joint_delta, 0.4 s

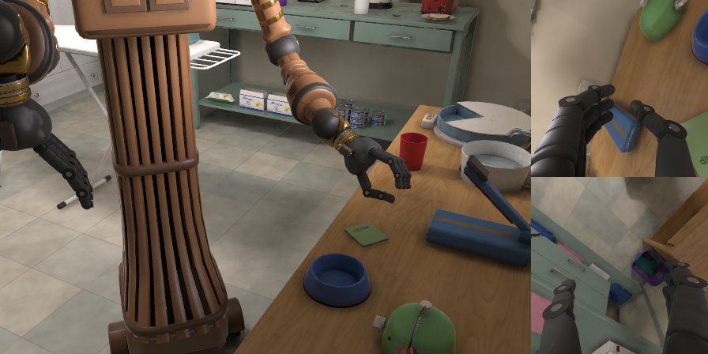R joints 52 0 61 0 -112 -90, 699 -237 1040, 0 0 -100, 0 100 0, 126, tips 0 -75 145, 23 74 147, 0 74 147, -23 74 147. L joints -17 23 94 -42 -25 97, 534 463 853, 86 36 -37, -15 -51 -84, 23, tips 0 25 145, 23 -16 147, 0 -16 147, -23 -16 147. Torso joints 855. Camera 1396 -111 1403, -84 27 -47, 30 95 0

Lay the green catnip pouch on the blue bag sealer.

L503428486557426629484t500491500i500509500m500509500r500509500
